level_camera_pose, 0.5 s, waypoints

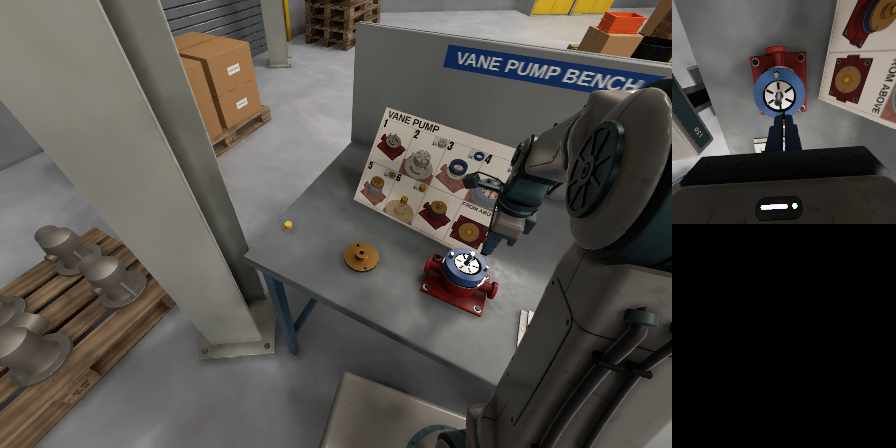R 333 493 388, 0 100 -1, 48 1 88, 3. Base. Camera 1515, 0 74 68, 100 0 0
R583623347500600499548501588003 B500500500

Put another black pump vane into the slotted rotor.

R583629347500600500547500588000
